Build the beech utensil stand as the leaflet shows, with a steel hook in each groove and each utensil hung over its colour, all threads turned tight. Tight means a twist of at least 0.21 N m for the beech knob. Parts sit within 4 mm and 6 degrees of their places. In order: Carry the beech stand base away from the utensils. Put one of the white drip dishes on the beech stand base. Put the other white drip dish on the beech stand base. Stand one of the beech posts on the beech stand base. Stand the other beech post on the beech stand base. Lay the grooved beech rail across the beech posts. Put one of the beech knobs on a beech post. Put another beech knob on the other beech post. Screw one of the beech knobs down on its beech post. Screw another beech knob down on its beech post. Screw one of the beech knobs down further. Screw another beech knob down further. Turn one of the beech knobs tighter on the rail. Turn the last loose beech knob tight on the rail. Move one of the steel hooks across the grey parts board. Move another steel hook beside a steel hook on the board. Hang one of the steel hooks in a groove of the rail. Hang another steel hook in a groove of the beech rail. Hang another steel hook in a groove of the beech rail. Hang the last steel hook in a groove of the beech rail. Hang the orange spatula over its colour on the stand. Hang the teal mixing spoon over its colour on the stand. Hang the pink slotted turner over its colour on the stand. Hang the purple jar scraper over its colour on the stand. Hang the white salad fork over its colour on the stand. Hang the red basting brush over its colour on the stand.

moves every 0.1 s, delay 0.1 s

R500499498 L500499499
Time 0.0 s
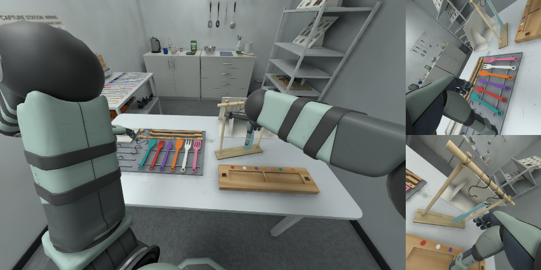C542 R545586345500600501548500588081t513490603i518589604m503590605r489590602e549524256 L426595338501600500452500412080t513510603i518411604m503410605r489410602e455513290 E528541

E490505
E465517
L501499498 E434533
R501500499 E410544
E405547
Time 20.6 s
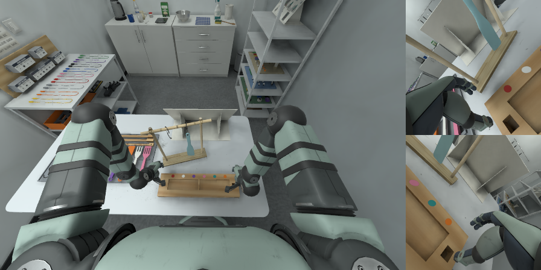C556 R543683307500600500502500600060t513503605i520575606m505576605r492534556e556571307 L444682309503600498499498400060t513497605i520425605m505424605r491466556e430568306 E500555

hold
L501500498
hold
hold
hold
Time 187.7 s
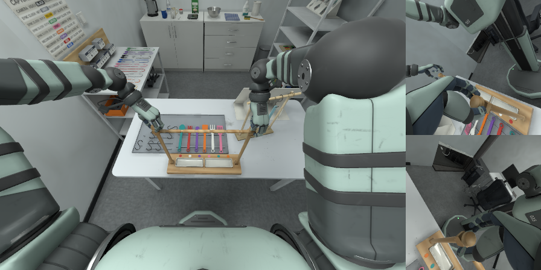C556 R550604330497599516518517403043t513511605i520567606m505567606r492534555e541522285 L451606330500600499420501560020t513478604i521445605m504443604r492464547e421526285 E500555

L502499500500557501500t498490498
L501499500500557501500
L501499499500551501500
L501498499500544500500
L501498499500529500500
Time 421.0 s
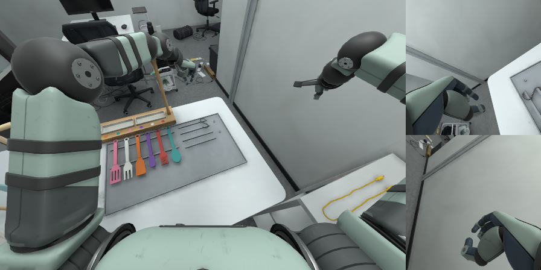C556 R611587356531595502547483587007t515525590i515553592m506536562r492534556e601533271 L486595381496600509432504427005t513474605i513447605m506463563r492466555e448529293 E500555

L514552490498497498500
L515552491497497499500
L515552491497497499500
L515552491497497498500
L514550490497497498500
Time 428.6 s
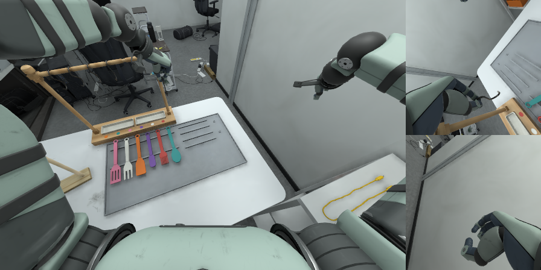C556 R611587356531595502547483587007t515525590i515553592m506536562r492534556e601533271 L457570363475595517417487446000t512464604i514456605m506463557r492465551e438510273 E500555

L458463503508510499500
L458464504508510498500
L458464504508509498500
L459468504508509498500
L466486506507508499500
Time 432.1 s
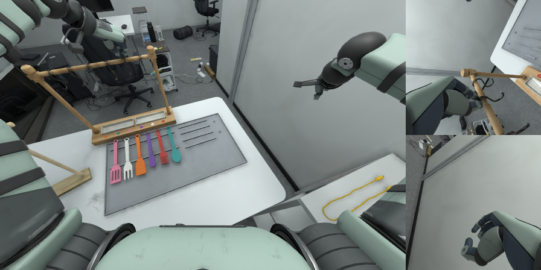C556 R611587356531595502547483587007t515525590i515553592m506536562r492534556e601533271 L427560378480591537413500451000t513465604i514454606m506463557r492465551e420520279 E500555

Li500499500
Li500499500
Lt500501500i500499500
hold
hold
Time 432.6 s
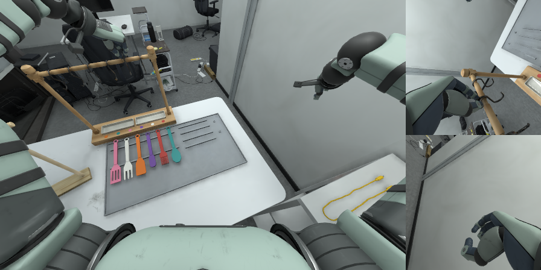C556 R611587356531595502547483587007t515525590i515553592m506536562r492534556e601533271 L427560378480591537413500451000t513467604i515453606m506463557r492465550e420520279 E500555

Li501499500
hold
Lt500501499
Lt500501500i501499500
hold
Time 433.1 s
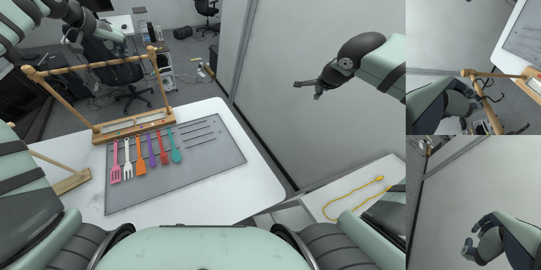C556 R611587356531595502547483587007t515525590i515553592m506536562r492534556e601533271 L427560378480591537413500451000t513467604i516452606m506463557r492465550e420520279 E500555

Lt500503500
Lt500502500i501499500
hold
Lt499503500
Li500499500
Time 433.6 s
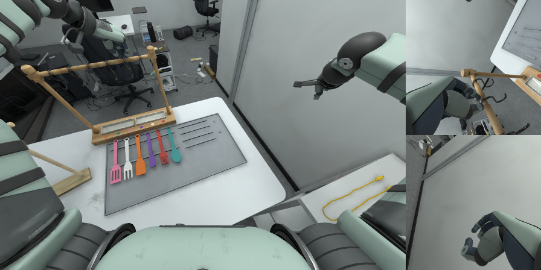C556 R611587356531595502547483587007t515525590i515553592m506536562r492534556e601533271 L427560378480591537413500451000t513470604i517451606m506463557r492465550e420520279 E500555

Lt499503500i500499500
hold
Lt500502500
Li500499500
hold
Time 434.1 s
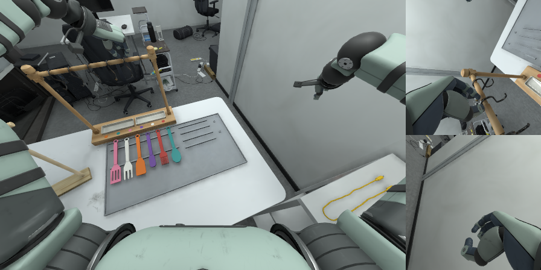C556 R611587356531595502547483587007t515525590i515553592m506536562r492534556e601533271 L427560378480591537413500451004t512473604i517450606m506463557r492465550e420520279 E500555

hold
Li500499500
hold
hold
Li501499500
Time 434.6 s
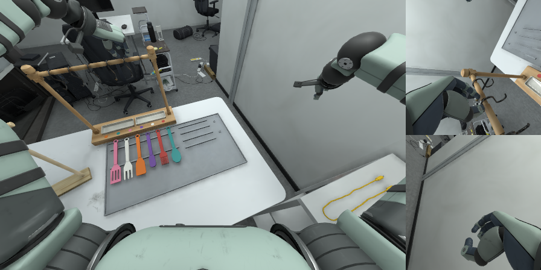C556 R611587356531595502547483587007t515525590i515553592m506536562r492534556e601533271 L427560378480591537413500451005t512474604i517448606m506463557r492465550e420520279 E500555

hold
Li500499500
Li500499500
hold
Li496500500m500500505r500501505
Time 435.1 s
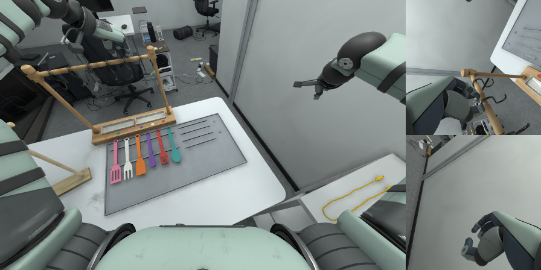C556 R611587356531595502547483587007t515525590i515553592m506536562r492534556e601533271 L427560378480591537413500451006t512474604i518447606m506463557r492465550e420520279 E500555

Lt501498500i496502499
L500498498t501501501i496499500
L501493497i498500500
L502485494t500501500
L504476491
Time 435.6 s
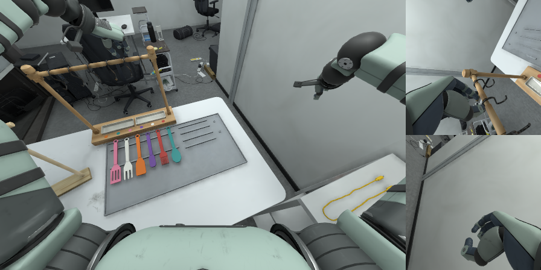C556 R611587356531595502547483587007t515525590i515553592m506536562r492534556e601533271 L427557377480591537413501451006t513474605i513447605m506463562r492466555e420519278 E500555

L504472490
L504476492
L502485494
L501493497
hold
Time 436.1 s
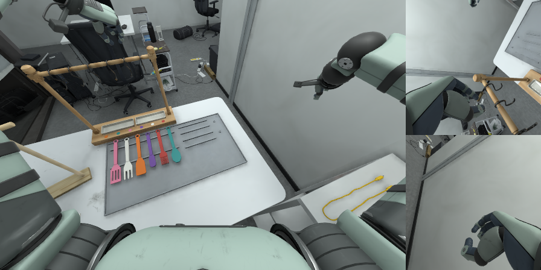C556 R611587356531595502547483587007t515525590i515553592m506536562r492534556e601533271 L429547374480591537413500451006t513474604i513447605m506463562r492466555e421517276 E500555

hold
L499500498
Li500499500
Lt500506501i500493501m499501505
Lt500515502i502481502m499496521
Lt500527501i504472501m498472539
Lt500529499i504473498m498453538
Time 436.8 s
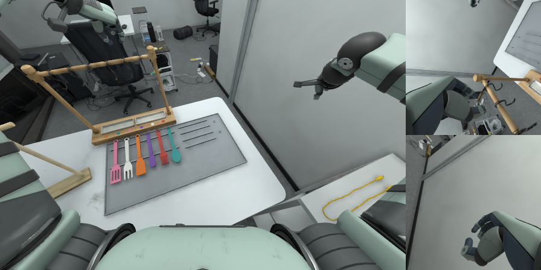C556 R611587356531595502547483587007t515525590i515553592m506536562r492534556e601533271 L429547374480591537413500451020t513482606i514436607m506463574r492466555e421517276 E500555

Lt500522498i505483498m498455523
Li504491498m502474506
Lt500507498i503494498m503487499
Lm502492499
hold
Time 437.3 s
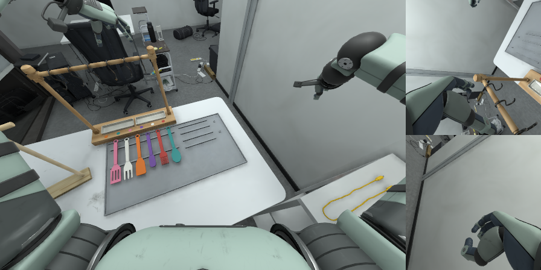C556 R611587356531595502547483587007t515525590i515553592m506536562r492534556e601533271 L429547374480591537413500451080t512509604i520413605m504415605r492466555e421517276 E500555

hold
hold
Lt500494501i500501500m500503500
Lt500490501i500504500m500507500
Lt500487501i500507500m500510500
Lt500488500i500507499m500511500
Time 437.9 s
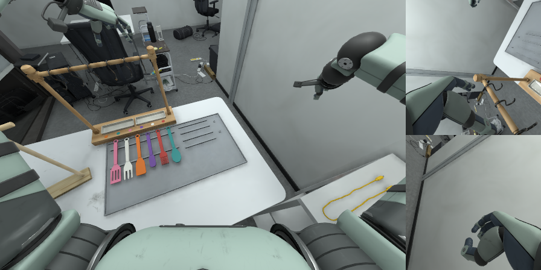C556 R611587356531595502547483587007t515525590i515553592m506536562r492534556e601533271 L429547374480591537413500451074t513504604i519419607m505415605r492466555e421517276 E500555

Lt500488500m501511500
Lt500489500i500505499m501511500
Lt500488500i501507500m500511500
Lt500493500i501510500m500512500
Li500511500m500512500
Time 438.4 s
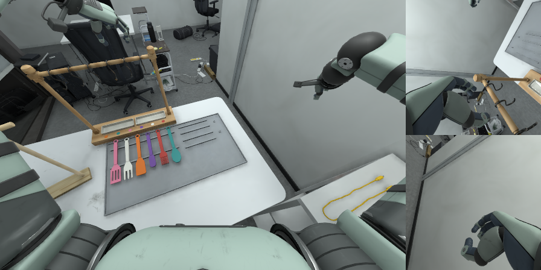C556 R611587356531595502547483587007t515525590i515553592m506536562r492534556e601533271 L429547374480591537413500451044t513486604i520429606m505431605r492466555e421517276 E500555

Lt500497500i500511500m500505500
Li500505500m500504500
Lt500497500i500504500
Lt500499500m499500500
Lt500497499i500504499m500502499r500500499
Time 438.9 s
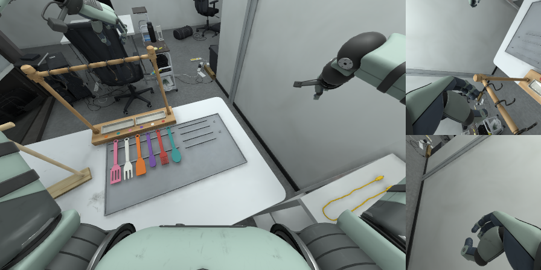C556 R611587356531595502547483587007t515525590i515553592m506536562r492534556e601533271 L429547374480591537413500451028t513482604i520441605m505440605r492466555e421517276 E500555

Lt500499500i500501500m500501500r500500501
Lt500498500i500501500r499500500
Lt500497500i500501500m500501500r500500499
Lt500499500i500499500m500500501r500499500
Li500499500r501500500
Lm500499500r500500501 B499498499
B496490497
B491477494
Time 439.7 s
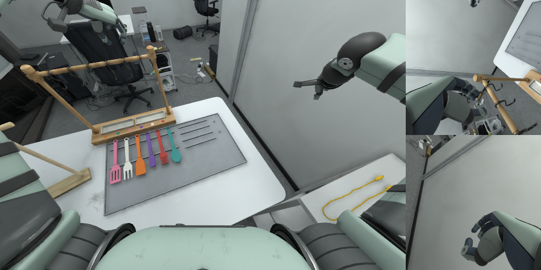C556 R611586356531595502547483587007t515525590i515553592m506536562r492534556e602533270 L429547374480591537413501451026t513480604i520441605m505441605r492466556e422517276 E500555

B486464490
B482453487
B479446484
B479444484
B480447485
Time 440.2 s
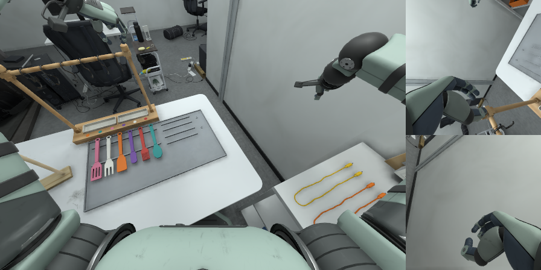C556 R611587356531595502547483587007t515525590i515553592m506536562r492534556e601533271 L429546374480591537413500452026t513480604i520441605m505441605r492466556e420517276 E500555

B482454487
B486464490
B491478494
B497491497
hold
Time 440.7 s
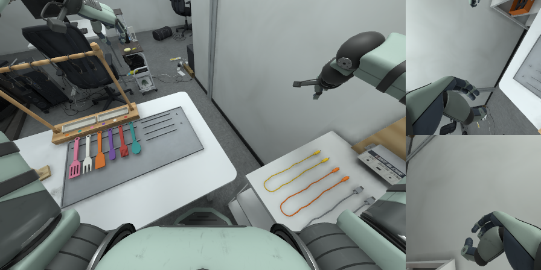C556 R610587356530595502547483587007t515525590i515553592m506536562r492534556e599533272 L428546375479591537413500451026t513480604i520441605m505441605r492466556e419518277 E500555

hold
hold
hold
hold
hold
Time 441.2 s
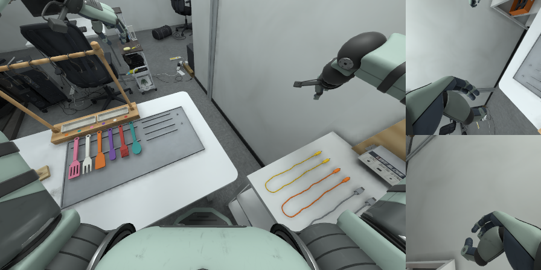C556 R611587356531595502547483587007t515525590i515553592m506536562r492534556e601533271 L429547374480591537413500451026t513480604i520441605m505441605r492466556e421517276 E500555

hold
hold
hold
L499500498500499500500
L497503496499496498500
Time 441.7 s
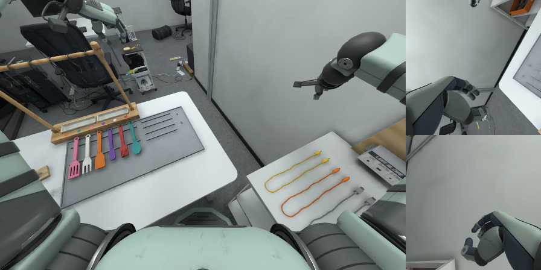C556 R611587356531595502547483587007t515525590i515553592m506536562r492534556e601533271 L428547374480591537413500451026t513480604i520441605m505441605r492466556e421517276 E500555

L494508495497491496500
L490513494495487495500
L488516494494484494500
L487517493494483493500
L487517492494483493500
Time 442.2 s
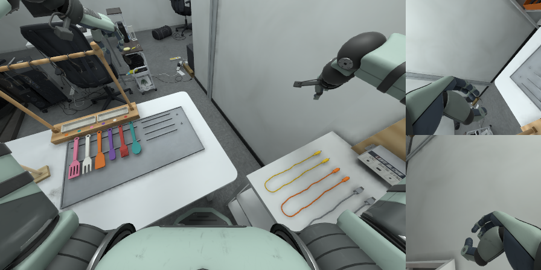C556 R611587356531595502547483587007t515525590i515553592m506536562r492534556e601533271 L424554372482595524427503432026t513480604i520441605m505441605r492466556e421515273 E500555

L487517493494483494500
L487516493494482494500
L487517493494482494500
L487517493494483493500
L486517492494483493500
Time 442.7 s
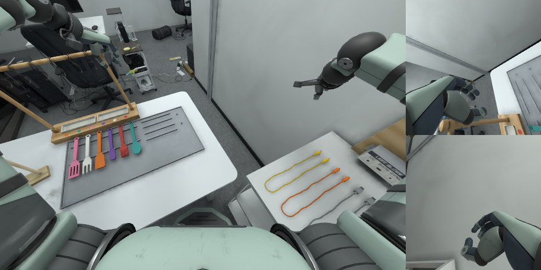C556 R611587356531595502547483587007t515525590i515553592m506536562r492534556e601533271 L417564368488599507453501412026t513480604i520441605m505441605r492466556e420514271 E500555

L486518492494483494500
L486518493495482495500
L487518493495482495500
L487517492495482495500
L486518492495482495500
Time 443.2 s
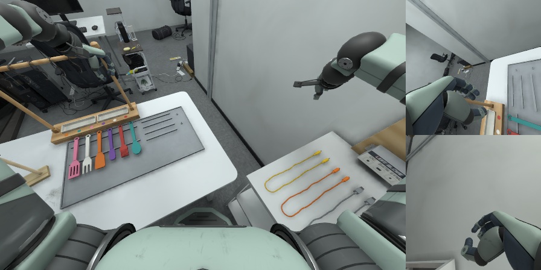C556 R611587356531595502547483587007t515525590i515553592m506536562r492534556e601533271 L410573364498600495484495401026t513480604i520441605m505441605r492466556e419515271 E500555

L486518492496482495500
L486518492496482495500
L486518492496481496500
L486518492496481497500
L487518492496481497500
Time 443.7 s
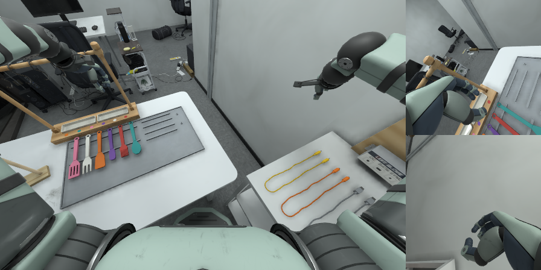C556 R611586356531595502547483587007t515525590i515553592m506536562r492534556e601533271 L403583361509599488517487402026t513480604i520441605m505441605r492466556e417516272 E500555

L487518492496481497500
L486518492497481498500
L486519491497481498500
L486519491497481499500
L486518491497481499500
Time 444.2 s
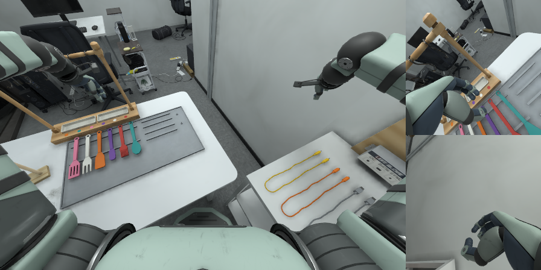C556 R611586356531595502547483587007t515525590i515553592m506536562r492534556e601533271 L396594357518597487549480415026t513480604i520441605m505441605r492466556e417518274 E500555

L487518491497481499500
L487519491497481500500
L486520491497481500500
L486519491498481501500
L486519491498481501500
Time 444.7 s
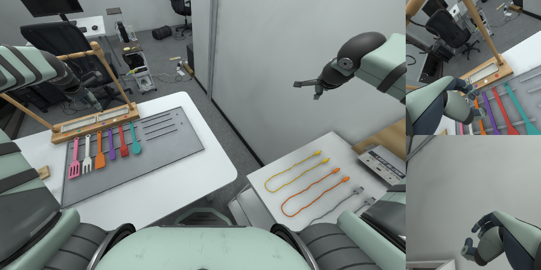C556 R611587356531595502547483587007t515525590i515553592m506536562r492534556e601533271 L389604353523597489575475439026t513480604i520441605m505441605r492466556e416522279 E500555

L486519491498481502500
L486519491499481503500
L487519491499481503500
L487519491499481503500
L486520490499481504500
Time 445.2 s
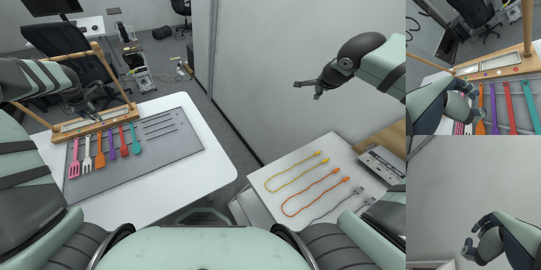C556 R611587356531595502547483587007t515525590i515553592m506536562r492534556e601533271 L381615349522597495593478470026t513480604i520441605m505441605r492466556e416527284 E500555

L486520490499481505500
L487519491499481505500
L487519491499482506500
L487520491499482507500
L487520491499482506500
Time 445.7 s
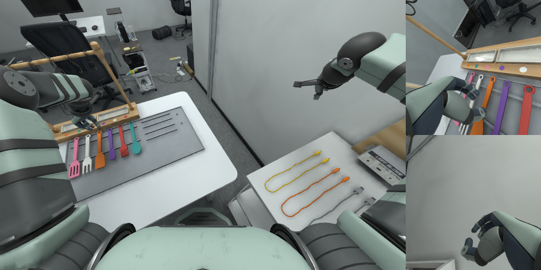C556 R611586356531595502547483587007t515525590i515553592m506536562r492534556e601533271 L374626344513599499599487504026t513480604i520441605m505441605r492466556e418536292 E500555

L487520491500481506500
L487519491500481506500
L487518491499482506500
L489516492499485505500
L492513494500489504500
